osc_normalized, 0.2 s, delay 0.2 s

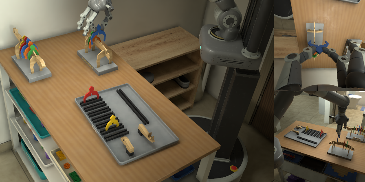R 689 42 245, 4 4 -100, 76 65 6, 17, tips 0 -23 175, 30 94 176, 0 18 177, -30 95 176. Camera 418 1649 1127, 2 -79 -62, -99 -10 9

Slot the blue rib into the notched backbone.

[0.013, -0.051, -0.114, 0.000, 0.000, 0.000, 0.96, 0.000, 0.000, 0.000, 0.000, 0.000, 0.000, 0.000, 0.000, 0.000, 0.000, 0.000, 0.000]
